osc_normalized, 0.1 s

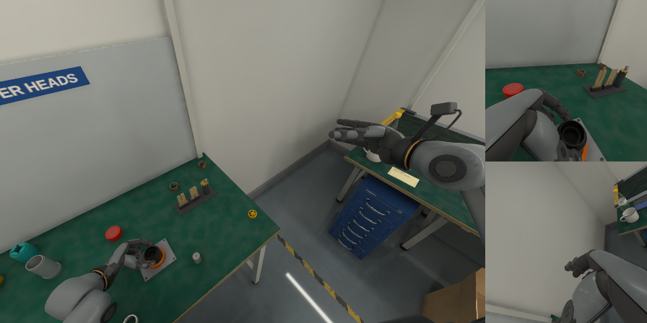R 486 -316 439, 63 76 -20, 68 -65 -34, 96, tips 17 -13 122, 29 106 123, 6 107 125, -18 107 121. L 429 249 49, 18 -65 -74, -93 -36 10, 28, tips 16 -14 123, 26 -73 125, 6 -45 64, -14 -43 57. Base. Head -10 45. Camera 131 -13 725, 70 -12 -70, -17 -99 0

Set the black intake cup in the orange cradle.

[0.000, 0.000, 0.000, 0.000, 0.000, 0.000, -1.00, 0.000, 0.000, 0.000, 0.000, 0.000, 0.000, 0.000, 0.000, 0.000, 0.000, 0.000, 0.000, 0.000, 0.000, 0.000, 0.000, 0.000, 0.000, 0.73, 0.000, 0.000, 0.000, 0.000, 0.000, 0.000, 0.000, 0.000, 0.000, 0.000, 0.000, 0.000, 0.000, 0.000, 0.000, 0.000, 0.000]
